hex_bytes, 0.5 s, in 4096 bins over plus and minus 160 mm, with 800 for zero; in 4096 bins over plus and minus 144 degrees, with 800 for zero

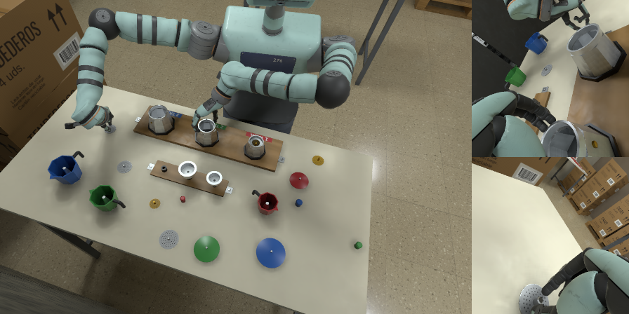R -433 814 659, 0 100 1, -9 -1 100, 7, tips 13 26 104, 13 53 106, 6 37 62. L -72 740 620, 0 100 0, 85 0 53, 56, tips 13 -4 105, 18 -72 105, 3 -73 105. Base. Camera 821, 4 83 55, 100 -4 0

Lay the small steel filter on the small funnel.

7FE80482C800800800FE980184D8008127937FC8008008008058098887FB7FC80889B8027927FF7F88328008078127FF800800800
